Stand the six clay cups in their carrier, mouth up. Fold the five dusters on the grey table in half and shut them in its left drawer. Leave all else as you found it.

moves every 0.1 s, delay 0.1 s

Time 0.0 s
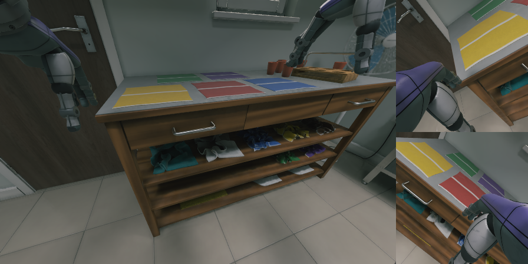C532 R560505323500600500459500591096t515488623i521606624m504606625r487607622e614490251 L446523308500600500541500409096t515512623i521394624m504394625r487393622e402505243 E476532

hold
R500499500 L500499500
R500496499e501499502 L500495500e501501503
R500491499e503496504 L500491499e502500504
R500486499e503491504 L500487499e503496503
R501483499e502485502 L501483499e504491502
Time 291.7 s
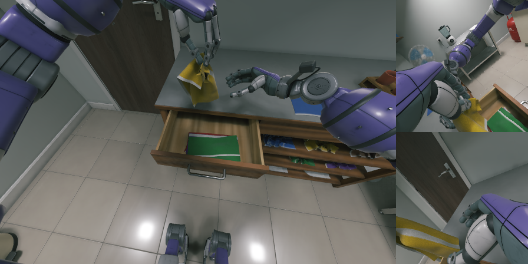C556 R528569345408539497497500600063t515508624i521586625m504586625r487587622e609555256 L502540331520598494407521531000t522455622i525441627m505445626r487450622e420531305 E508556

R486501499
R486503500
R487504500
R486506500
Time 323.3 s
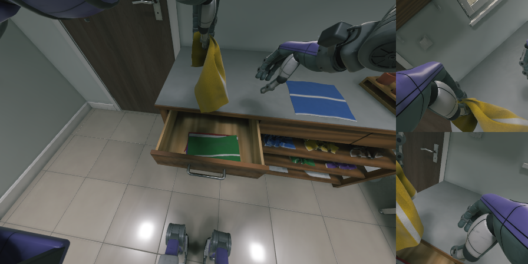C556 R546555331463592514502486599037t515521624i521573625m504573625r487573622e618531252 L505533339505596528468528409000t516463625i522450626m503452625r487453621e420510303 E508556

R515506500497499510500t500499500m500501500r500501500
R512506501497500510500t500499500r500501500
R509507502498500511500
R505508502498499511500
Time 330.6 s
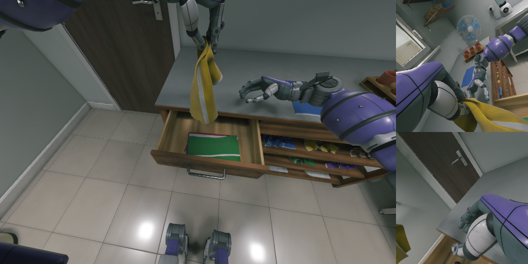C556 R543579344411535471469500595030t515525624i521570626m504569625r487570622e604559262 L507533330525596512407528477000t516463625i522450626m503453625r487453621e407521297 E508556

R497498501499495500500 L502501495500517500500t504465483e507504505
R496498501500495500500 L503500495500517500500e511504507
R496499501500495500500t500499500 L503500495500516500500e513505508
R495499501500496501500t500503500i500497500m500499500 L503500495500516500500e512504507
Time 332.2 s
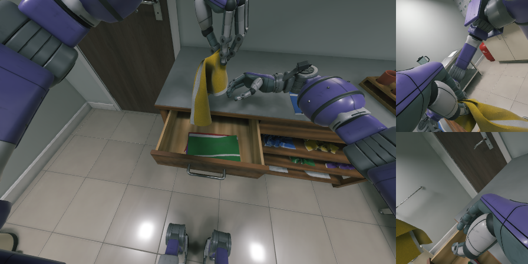C556 R531577344421532448445500584026t515526625i521567625m504567625r487568622e590558276 L513533320524596485429528565000t515463625i522450626m503454625r487453621e433525309 E508556

R488499499500496500500i500499500 L506500495500516501500
R492499499i500501500 L504500497500510500500
hold
hold
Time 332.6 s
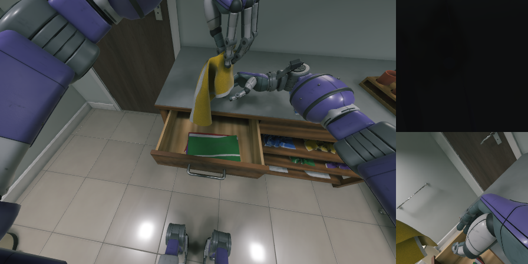C556 R526576343423531444441500580025t515527625i521566625m504567625r487567622e587558279 L515533318520596481444528578000t515463625i522450626m503454625r487453621e441524311 E508556

hold
hold
hold
hold
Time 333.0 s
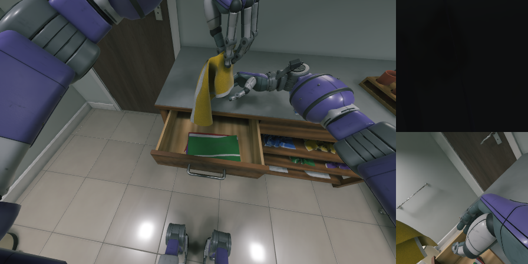C556 R526576343423531444441500581025t515527625i521567625m504567625r487567622e587558279 L515533318521596481444528578000t515463625i522450626m503454625r487453621e441524311 E508556

hold
hold
hold
hold
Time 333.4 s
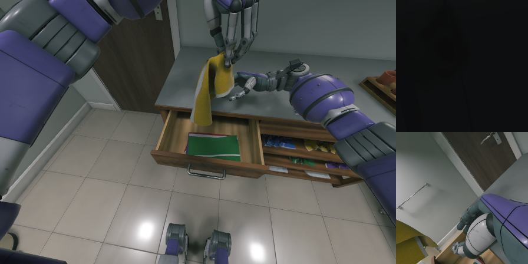C556 R526576343423531444441500581025t515527625i521567625m504567625r487567622e587558279 L515533318521596481444528578000t515463625i522450626m503454625r487453621e441524311 E508556

hold
hold
hold
hold
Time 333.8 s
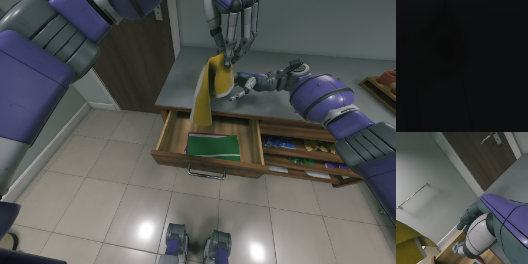C556 R526576343423531444441500581025t515527625i521567625m504567625r487567622e587558279 L515533318521596481444528578000t515463625i522450626m503454625r487453621e441524311 E508556

hold
hold
hold
hold
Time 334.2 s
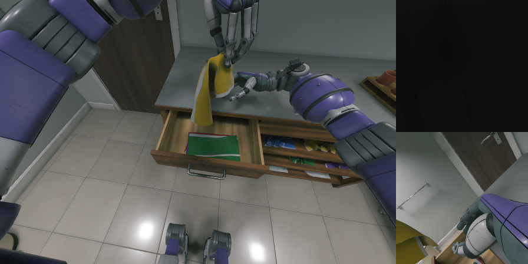C556 R526576343423531444441500581025t515527625i521567625m504567625r487567622e587558279 L515533318521596481444528578000t515463625i522450626m503454625r487453621e441524311 E508556

hold
hold
hold
R500500499
R498501494
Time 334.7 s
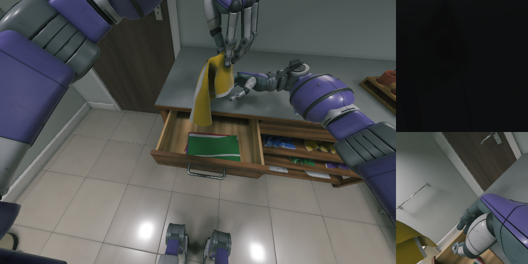C556 R526576343423531444441500581025t515527625i521567625m504567625r487567622e587558279 L515533318521596481444528578000t515463625i522450626m503454625r487453621e441524311 E508556

R497503489
R496503486e512503489
R497503485
R496503485
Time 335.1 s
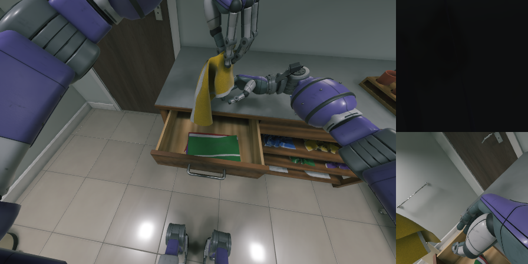C556 R525577340423531444441500581025t515527625i521567625m504567625r487567622e590559275 L515533318521596481444528578000t515463625i522450626m503454625r487453621e441524311 E508556

R497503486
R497503486
R497503487
R498502491499499500500
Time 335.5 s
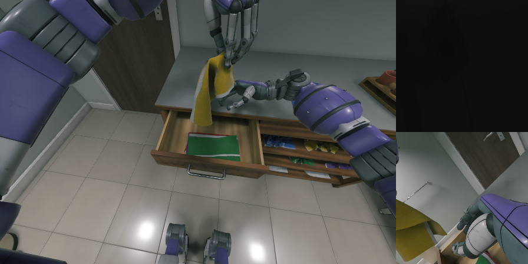C556 R524579333423531444441500581025t515527625i521567625m504567625r487567622e595561270 L515534318521596481444528578000t515463625i522450626m503454625r487453621e441525311 E508556

hold
hold
hold
hold
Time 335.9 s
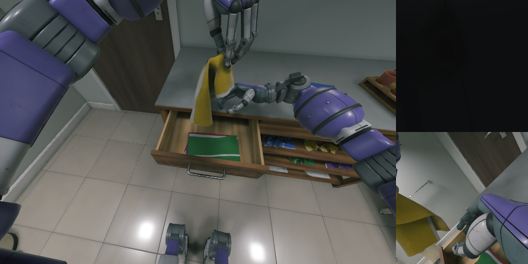C556 R523579331424531443440500580025t515527625i521567625m504567625r487567622e596562269 L515534318521596481444528578000t515463625i522450626m503454625r487453621e441525311 E508556

R495497503500500501500t500499500r500501500
R490495505
R487493506499499501500
R487494504499498501500t500499500i500501500m500501500r500501500
R488495503499499502500
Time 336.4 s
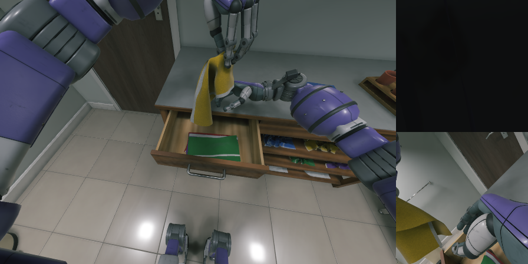C556 R520577333424530442440500580026t515526625i521567625m504567625r487568622e593562271 L515534318521596481444528578000t515463625i522450626m503454625r487453621e441525311 E508556

R489496503499499502500i500501500
R490498503499499501500
R490499502499499501500
R490500500
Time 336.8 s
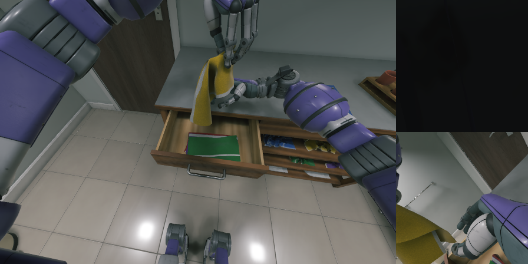C556 R515575334424527440438500578028t515526625i521568625m504568625r487569622e590562274 L515534318521596481444528578000t515463625i522450626m503454625r487453621e441525311 E508556

R490500499
R491500497e501499501
R491501495
R491501493
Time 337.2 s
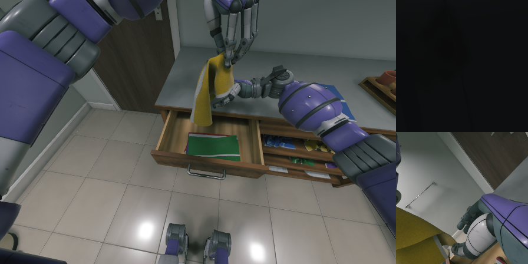C556 R511575333425526440438500578028t515526625i521568625m504568625r487569622e589562275 L515533318521596481444528578000t515463625i522450626m503454625r487453621e441525311 E508556

R491502490
R492503489
R492504490
R495502494
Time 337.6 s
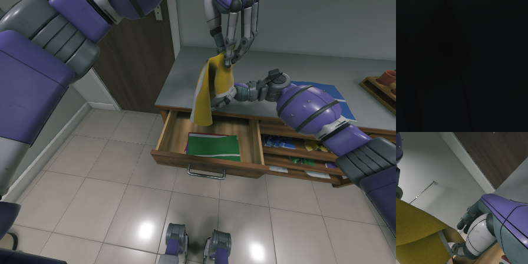C556 R507576330424526440438500578028t515526625i521568625m504568625r487569622e590563273 L515533318521596481444528578000t515463625i522450626m503454625r487453621e441524311 E508556

hold
R500500500
hold
Rt500504500i500497500m500497500r500497500
Rt500506500i500495500m500495500r500495500
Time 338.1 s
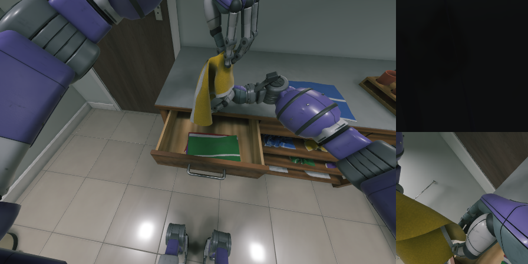C556 R506577328424526440438500578027t515526625i521568625m504568625r487569622e590564272 L515533318521596481444528578000t515463625i522450626m503454625r487453621e441524311 E508556

Rt500506500i500495500r500495500
Rt500506500i500495500m500495500r500495500
Rt500505500i500495500m500495500r500495500
Rt500505500i500495500m500495500r500495500
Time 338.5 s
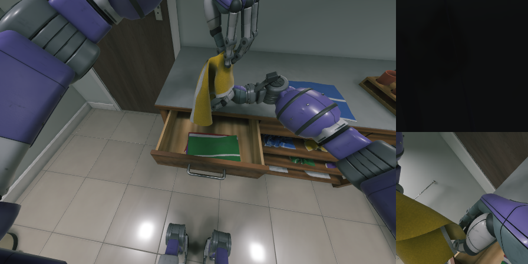C556 R506577328424526440438500578014t515533625i521562626m504562625r487562622e590564272 L515533318521596481444528578000t515463625i522450626m503454625r487453621e441524311 E508556

Rt500505500i500494500m500495500r500495500
Rt500505500i500494500m500495500r500495500
Rt500506500i500494500m500495500r500495500
Rt500506500i500494500m500495500r500495500
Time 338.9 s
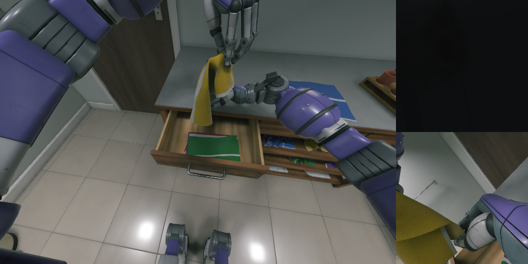C556 R506577328424526440438500578001t515539625i521555626m504555625r487556622e590564272 L515533318521596481444528578000t515463625i522450626m503454625r487453621e441524311 E508556

Rt500507500i500493499m500495500r500494500
Rt500507499i500493498m500495500r500494500
Rt500504498i499495498
Rt502519494i498488496m500494498
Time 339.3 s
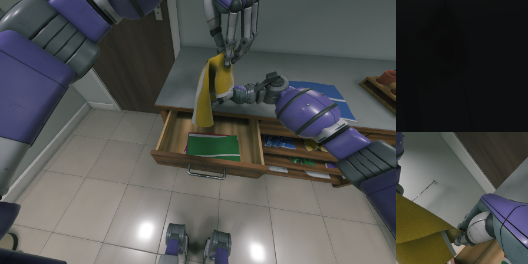C556 R506577328424526440438500578000t514540626i522552626m504551626r487549622e590564272 L515533318521596481444528578000t515463625i522450626m503454625r487453621e441524311 E508556

Rt504532487i497482492m501491495
Rt506541481i497477489m501490494
hold
Ri495479490m500488494
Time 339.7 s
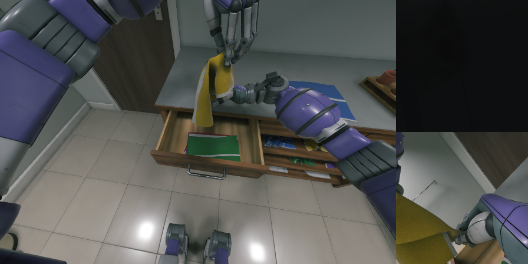C556 R506577328424526440438500578000t514542626i523549625m505551626r487547622e590564272 L515533318521596481444528578000t515463625i522450626m503454625r487453621e441524311 E508556

hold
hold
hold
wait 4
R509497499502502498500 L495501501500497500500
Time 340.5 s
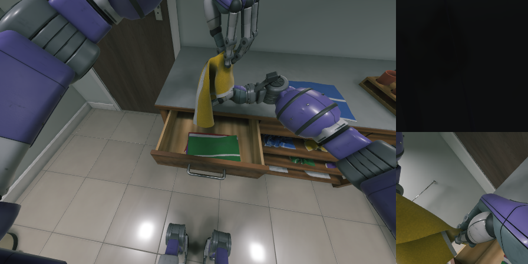C556 R506577328424526440438500578000t514543625i523549625m508552627r487547622e590564272 L515533318521596481444528578000t515463625i522450626m503454625r487453621e441524311 E508556

R518494498503505495500 L490503503499494501500
R522492498504506493500 L487504504499491501500
R521492498505506493500 L487504504499491501500
R520492498505506494500 L487503504499491500500
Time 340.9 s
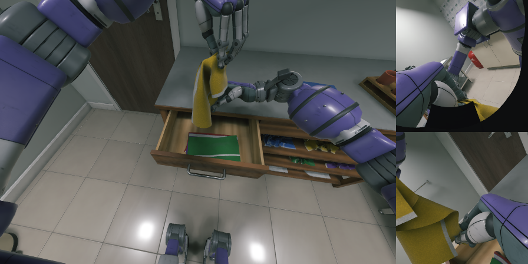C556 R513575328423534446443500582000t514543625i523549625m508552627r487547622e596561268 L511535319521596482436528572000t515463625i522450626m503454625r487453621e436526310 E508556

R519491498504506494500e521484487 L488503504499492500500
R519490499504506494500 L488504504499492501500e482501495
R518489499505507494500m497486492 L489504504499492501500e482501494
R516490498505506494500 L491504504500492501500e485501495
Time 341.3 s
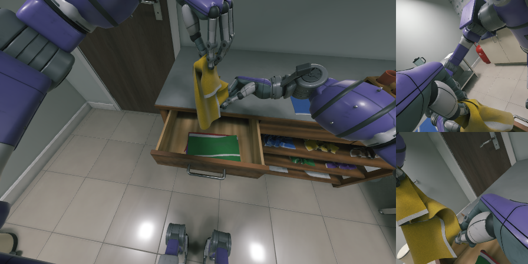C556 R521571327422544456451499587000t514543625i523550625m508552628r487547622e605555263 L506536321523596483428528563000t515463625i522450626m503454625r487453621e429527308 E508556

R515490498504506493500 L492505504499491501500e486504495
R514489499504506493500 L493505504499491501500e487504495
R513488499505506494500 L494505504499491500500e487502495
R510489498505506494500 L496505503500492500500
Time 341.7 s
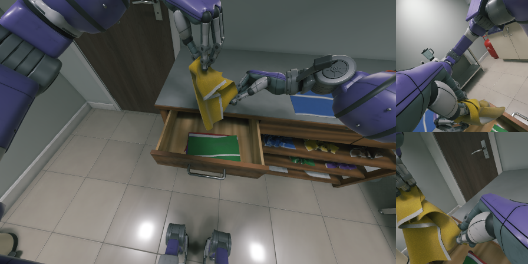C556 R527567327423555467459498591000t512544625i522549625m503552627r487547622e611549258 L503538323523596485420528553000t515463625i522450626m503454625r487453621e423529306 E508556

R509488499505506493500 L497505502499492501500
R508488499504506492500 L499505502499491501500
R507487500504506491500 L500505503499490500500
R506486500505506490500 L500506503499490499500
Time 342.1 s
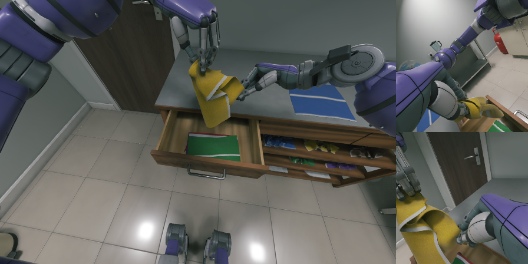C556 R531562327427565478467495594000t512544625i522549625m503552627r487547622e615543254 L502540324524596487414528542000t515463625i522450626m503454625r487453621e418529304 E508556

R505486499505506490500 L500506503499491499500
R505485499505506491500 L500506502499491500500
R505485499505506491500 L500506502498490500500
R505485499505506490500 L500506503498490500500
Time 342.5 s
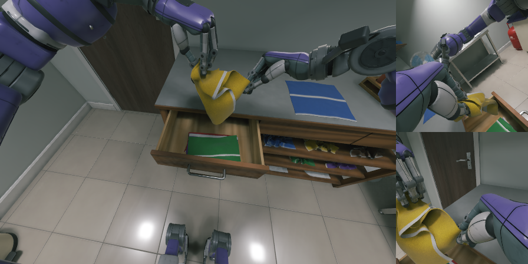C556 R533557327435575489474492596000t512544625i522549625m503552627r487547622e617536252 L503543325527596489409529530000t516463625i522450626m503454625r487453621e414531301 E508556

R505483499505506490500 L500507503499490500500
R504483500505506490500 L500507503499490500500
R503483500505506490500 L500507502499491499500
R503482499505506490500 L500507503499491499500
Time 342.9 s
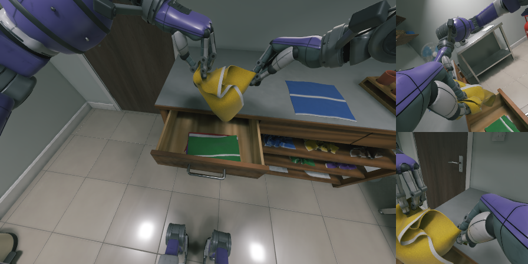C556 R536550328446584500482488598000t512544625i522549625m503552627r487547622e618531251 L503546326528595491406529516000t516463625i522450626m503454625r487453621e410532299 E508556

R503482499505506490500 L500507503499490499500e491499494
R503482499505506491500 L500507502499490500500
R502481500505506490500 L500507502499490500500
R501480500505506490500 L501508503498491500500
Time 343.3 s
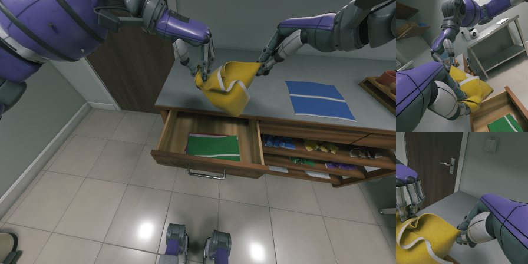C556 R538543328459590511489483598000t512544625i522550625m503552627r487547622e618527253 L503549328530595494405530502000t516463625i522450626m503454625r487453621e407533297 E508556

R501481500504506490500 L500508503498491499500
R501480499505506490500 L500509503499490499500
R500479499505506490500e493482511 L500509503499490500500
R499479500505506490500 L500508503499491500500
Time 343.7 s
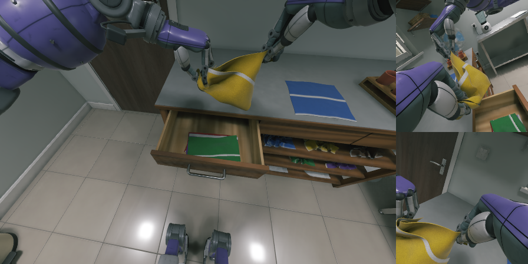C556 R538535328473594521494477597000t512544625i522550625m503552627r487547622e615522258 L503552329532595496406531488000t516463625i522450626m503454625r487453621e404534295 E508556

R499480500504505491500 L500508502499491500500
R500487500503503494500 L500506501
hold
R501499500
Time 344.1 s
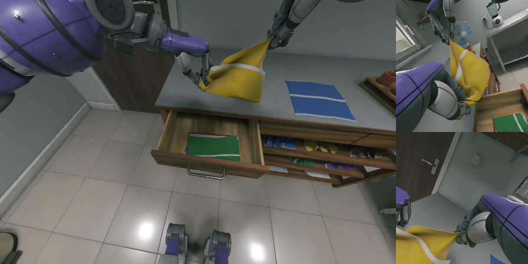C556 R539529328485595527498473596000t512544625i522550625m503552627r487547622e612516262 L503555330532595498407531478000t516462625i522449626m503454625r487453621e402534293 E508556

L499501500500500500500
hold
hold
L500501500
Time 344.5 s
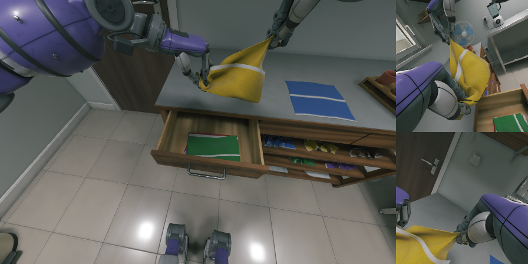C556 R539529328485595527498472596000t512544625i522550625m503552627r487547622e612516262 L503555330532595498408531478000t516462625i522449626m503454625r487453621e402534293 E508556

hold
hold
hold
hold
Li497521490
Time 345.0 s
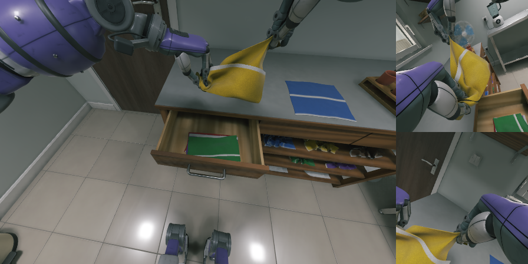C556 R539529328485595527498472596000t512544625i522550625m503552627r487547622e612516262 L503555330532595498408531478000t516462625i522449626m503454625r487453621e402534293 E508556

Lt502477490i498511495m501499498r500493501
Lt500501498i499492500m500483502r499484501
Lt499517499i500480499m499474501r499477502
Lt498522501i500481500m501478501r500480500
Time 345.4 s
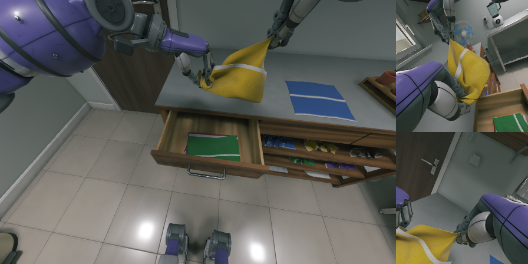C556 R539529328485595527498472596000t512544625i522550625m503552627r487547622e612516262 L503555330532595498408531478003t516461623i521443626m503444625r487442622e402534293 E508556

Lt499518501i500483499m501487500r501488499
Lt500507500i500494499
Lt500501500
Li500501500
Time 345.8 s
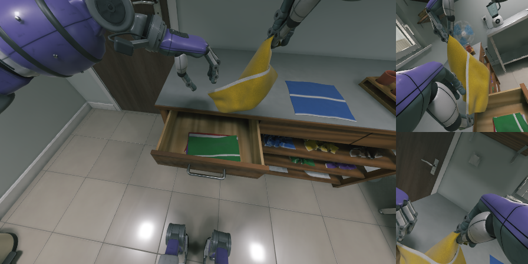C556 R539529328485595527498472596000t512544625i522550625m503552627r487547622e612516262 L503555330532595498407531478041t515481624i521425625m504426626r487426622e402534293 E508556

hold
hold
hold
hold
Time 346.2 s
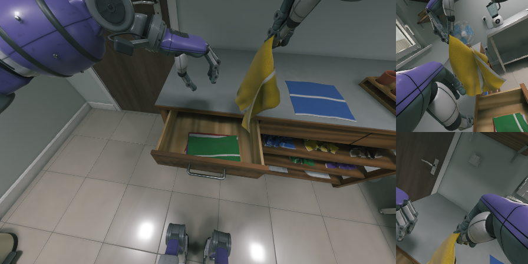C556 R539529328485595527498472596000t512544625i522550625m503552627r487547622e612516262 L503555330532595498407531478040t515481624i521426625m504426626r487426622e402534293 E508556

hold
hold
L499500501499499500500
L492501503495496500500
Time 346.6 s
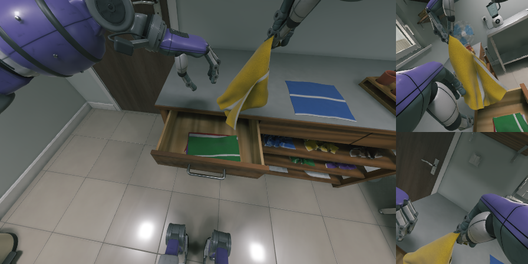C556 R539529328485595527498473596000t512544625i522550625m503552627r487547622e612516262 L503555330532595498407531478040t515481624i521426625m504426626r487426622e402534293 E508556

L485502504492492500500
L482502505490490500500
L483503505489491500500
L485503505489491500500
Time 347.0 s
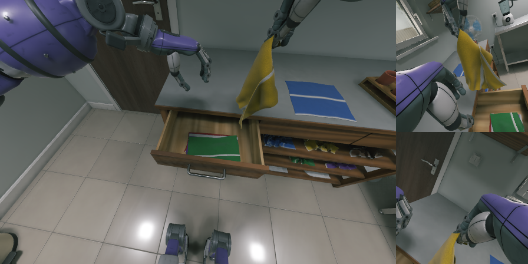C556 R539529328485595527498472596000t512544625i522550625m503552627r487547622e612516262 L498555331533594491411528465040t515481624i521426625m504426626r487426622e399534291 E508556

L487504505489490500500
L490504504489490500500e494496495
L493505503489490499500e495495496
L497504503490491496500e496500496
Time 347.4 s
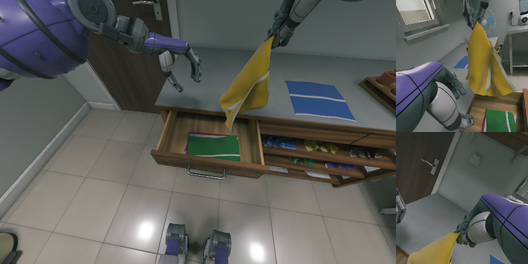C556 R539529328485595527498473596000t512544625i522550625m503552627r487547622e612516262 L493557333535591480417521448040t515481624i521426625m504426626r487426622e397533288 E508556

L499505503491492494500
L499506502490492493500
L499507502490492492500t500499500m500501500
L499507502491491492500i500501500
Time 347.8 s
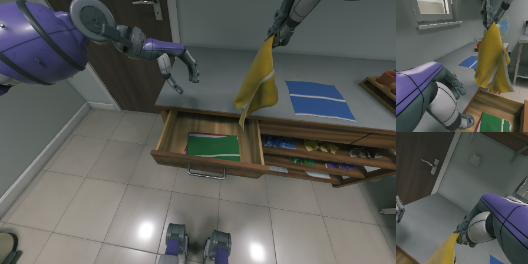C556 R539528328485595527498472596000t512544625i522550625m503552627r487547622e612516262 L492559333546584472426519436040t515481624i521426625m504426626r487426622e395534286 E508556

L500508502491491492500
L500509501490492492500
L501509501490492492500r500501500
L501509501491492492500
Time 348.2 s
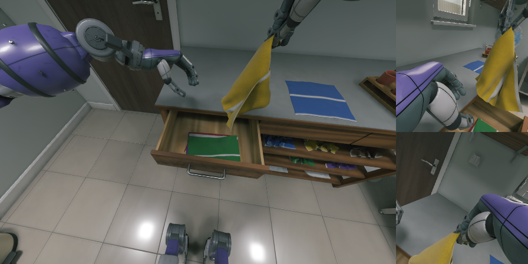C556 R539529328485595527498472596000t512544625i522550625m503552627r487547622e612516262 L493562334559574468437518425039t515480624i521427625m504426626r487426622e393537283 E508556

L502510501491492492500m500501500
L503511501490492492500t500499500i500501500
L504511501490492492500
L505511500491492492500
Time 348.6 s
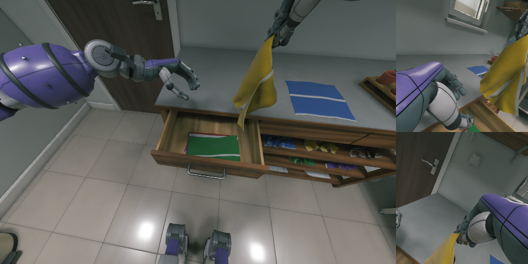C556 R539528328485595527498472596000t512544625i522550625m503552627r487547622e612516262 L494566334571562466448513416038t515480624i521427625m504427626r487427622e392541281 E508556

L506512500491491492500r500501500
L507513500490491492500t500499500
L508513499490492492500
L510513499491492492500
